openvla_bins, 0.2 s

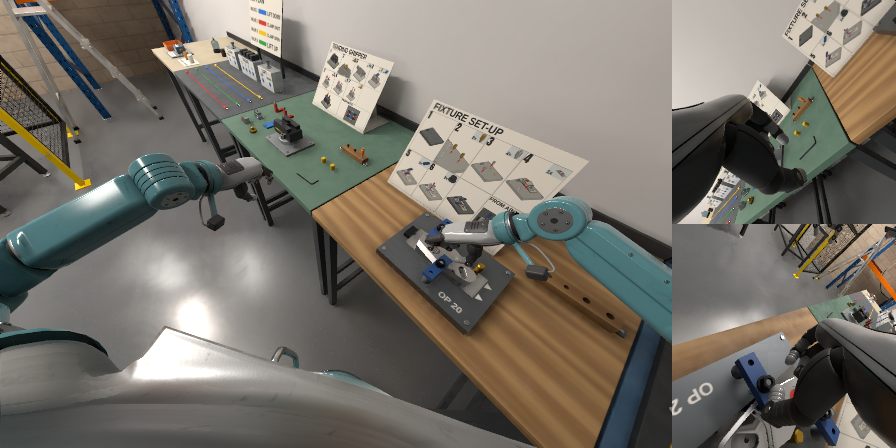R 264 80 541, 0 62 78, -87 -39 30, 19, tips 16 23 106, 17 71 107, 6 44 74. L -188 -88 561, 4 24 97, -64 75 -16, 24, tips 15 -20 124, 15 -74 125, 6 -44 74. Base. Camera 574, 0 -62 -78

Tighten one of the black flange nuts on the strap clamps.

127 129 129 128 115 112 51 128 128 128 128 128 128 128 128 128 128 128 128 128 128 128 64 128 128 128 128 128 128 128 128 128 128 128 128
